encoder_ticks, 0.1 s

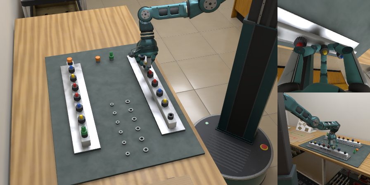R joints 56 43 40 29 -88 80, 387 -406 943, -14 -12 -98, -72 -67 19, 23, tips 0 -18 151, 18 10 152, -18 10 152. Torso joints 840. Base. Camera 1406 199 1804, -64 -40 -66, -54 84 0
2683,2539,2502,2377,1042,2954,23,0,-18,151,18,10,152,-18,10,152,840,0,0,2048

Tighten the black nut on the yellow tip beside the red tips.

2686,2488,2600,2372,1167,3266,8,0,-6,146,1,0,143,-1,1,143,840,0,0,2048
